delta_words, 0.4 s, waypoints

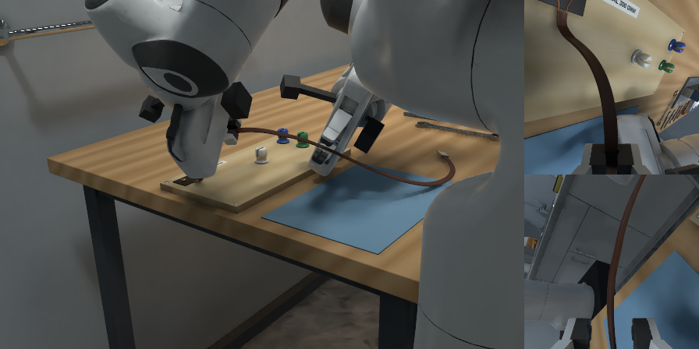R 75 252 756, -51 33 -79, -26 82 51, 30. L -53 233 790, 38 74 56, 21 -65 73, 7. Camera 341, -1 36 93, 100 4 0

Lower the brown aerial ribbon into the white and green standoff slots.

R right 0 close 28 L right 0 close 1
